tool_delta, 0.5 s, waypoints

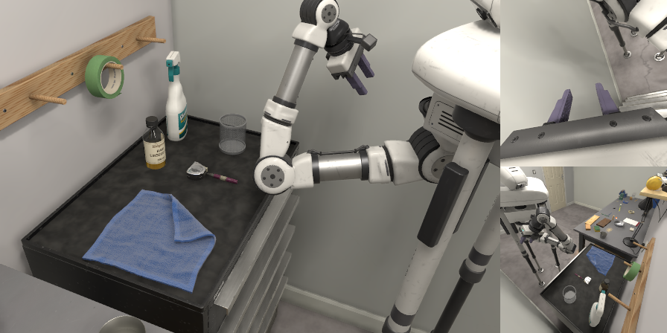R 298 446 992, 62 76 16, -38 48 -79, 44. Camera 754, 3 58 81, 100 -5 0

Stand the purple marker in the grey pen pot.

R364574540480449493500
